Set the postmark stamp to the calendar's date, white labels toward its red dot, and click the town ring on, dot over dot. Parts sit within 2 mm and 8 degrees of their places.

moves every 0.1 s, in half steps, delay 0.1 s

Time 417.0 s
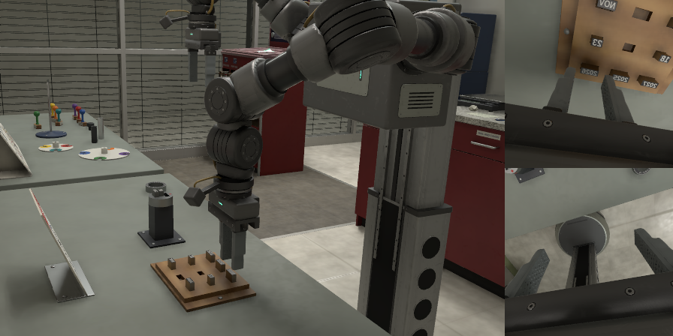C515 R470535574500600500459500591110e467446634 L493604468500600500453500588035e535500440

hold
hold
hold
L500506500
L500514500
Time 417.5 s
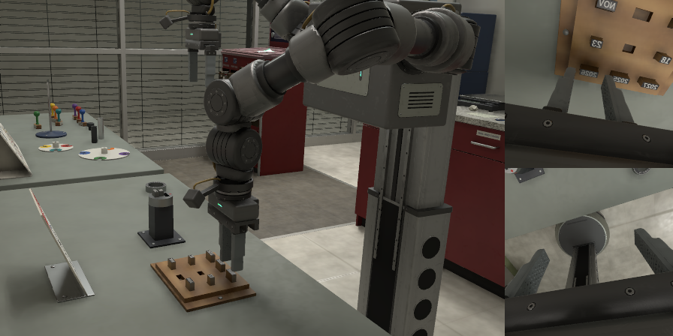C515 R470535574500600500459500591110e467446634 L493604468500600500453500588035e535500440

L501522502
L501524502
L500522500
L500516500
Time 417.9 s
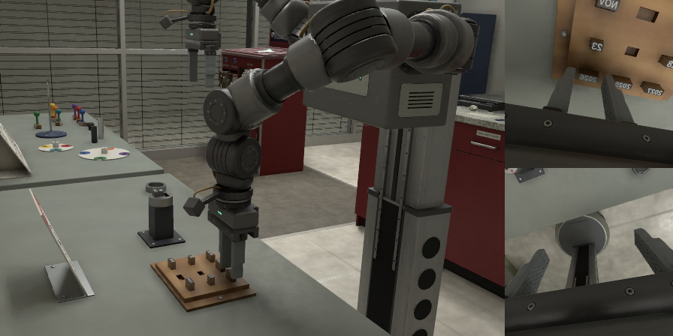C515 R470535574500600500459500591110e467446634 L493609468500600500453500588035e534503440

hold
hold
L500500500
L500500500500500500481
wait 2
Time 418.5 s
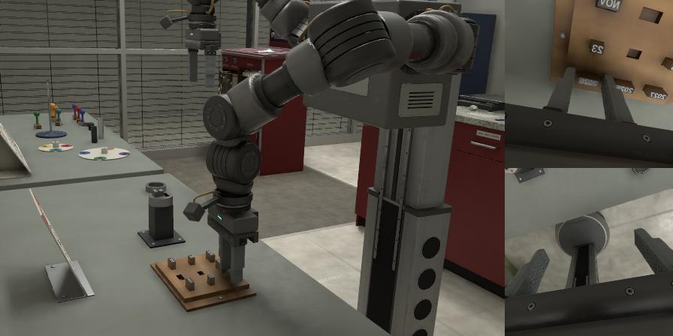C515 R470535574500600500459500591110e467446634 L493610468500600500453500588035e534504441

hold
hold
hold
L500492500500500500491
L500482500
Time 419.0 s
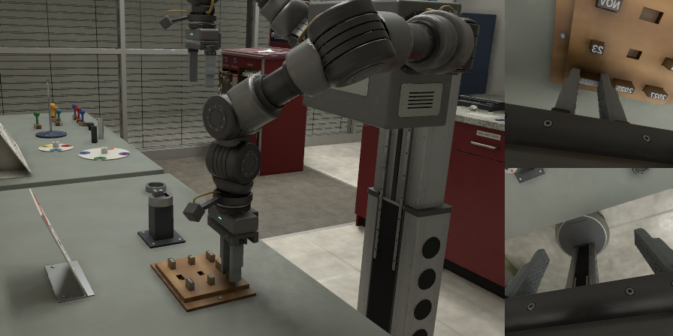C515 R470535574500600500459500591110e467446634 L493610468500600500453500588024e534504441

L498458504
L495434510
L481418526
L466420551
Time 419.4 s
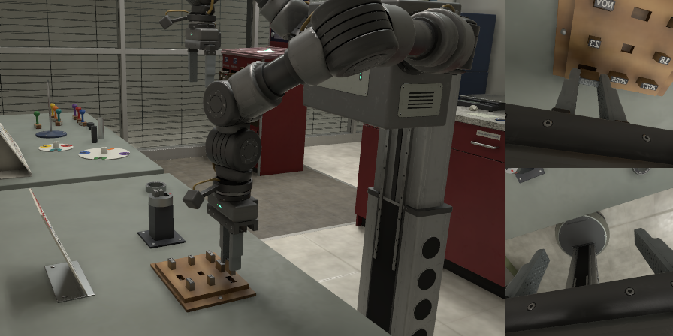C515 R470535574500600500459500591110e467446634 L492600469500600500453500588024e534497441

L450430573
L441450589500500500500e440468565
L436466592e435478576
L435474595e435484583
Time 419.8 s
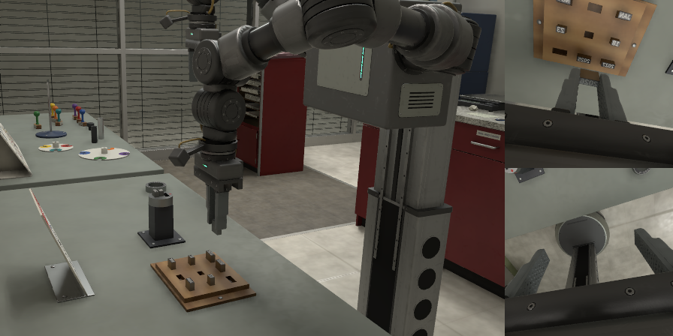C515 R470535574500600500459500591110e467446634 L482588484500600500453500588024e524490452

L435474595
L437474594
L437474594
L437478594
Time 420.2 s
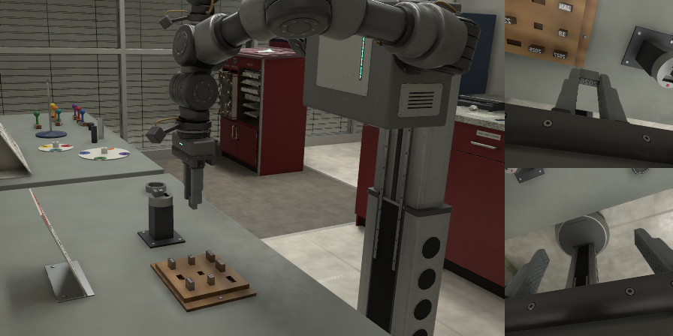C515 R470535574500600500459500591110e467446634 L471584500500600500453500588024e515488466

L439484590
L445492581
L458504561
L475516538
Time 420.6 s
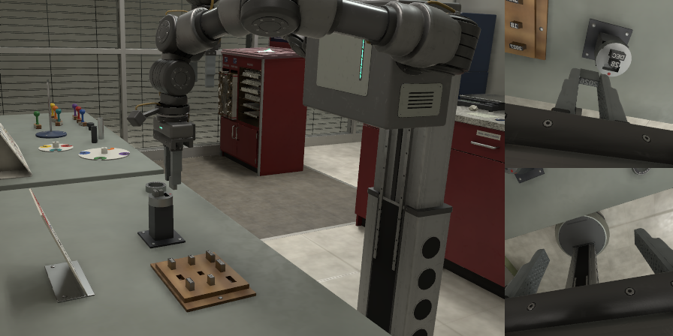C515 R470535574500600500459500591110e467446634 L458580519500600500452500588024e505489488

L488522518
L496520505
L499514498
hold
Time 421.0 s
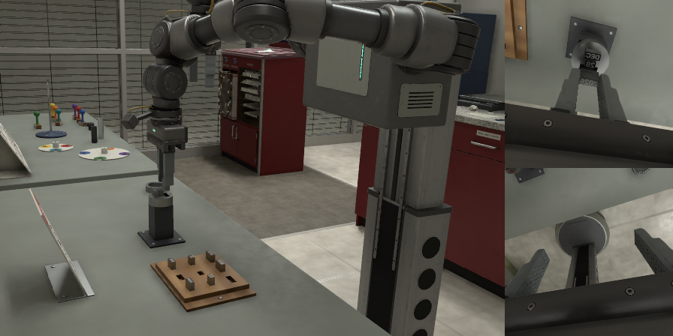C515 R470535574500600500459500591110e467446634 L455584523500600500453500588024e503493491

hold
L501500502
hold
hold
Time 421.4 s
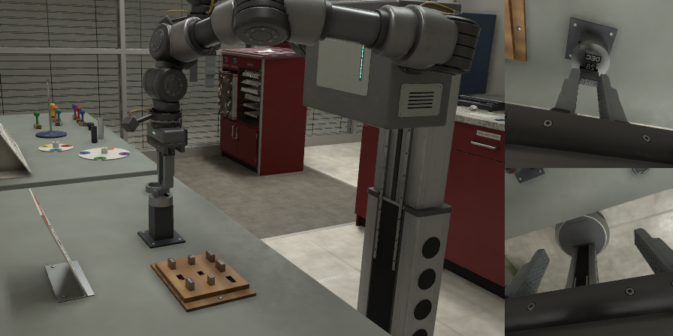C515 R470535574500600500459500591110e467446634 L455585523500600500453500588024e503493491

L502504499
L502508499
L500512500
L500512500
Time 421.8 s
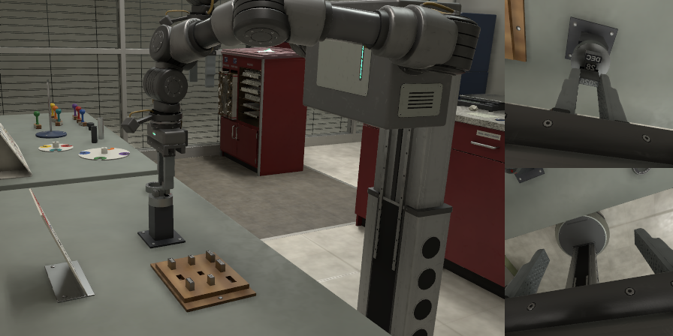C515 R470535574500600500459500591110e467446634 L455586523500600500453500588024e503494491

L500512500
L500512500
L500512500
L500510500
